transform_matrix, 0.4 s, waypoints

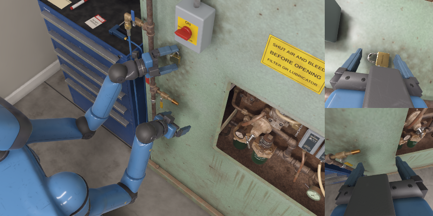R 615 -220 996, 81 -4 -59, -5 -100 0, 94. L 716 -113 1221, 86 -51 0, 0 0 -100, 94. Camera -27 -679 2218, 44 37 -82, 64 -77 0
right matrix: 0.588 -0.053 0.807 0.615 -0.031 -0.999 -0.043 -0.220 0.808 0.000 -0.589 0.996; gripper: 0.094
left matrix: -0.506 0.004 0.863 0.716 -0.863 -0.002 -0.506 -0.113 -0.001 -1.000 0.004 1.221; gripper: 0.094

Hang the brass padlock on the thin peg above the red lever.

left matrix: -0.506 0.004 0.863 0.656 -0.863 -0.001 -0.506 -0.087 -0.001 -1.000 0.004 1.221
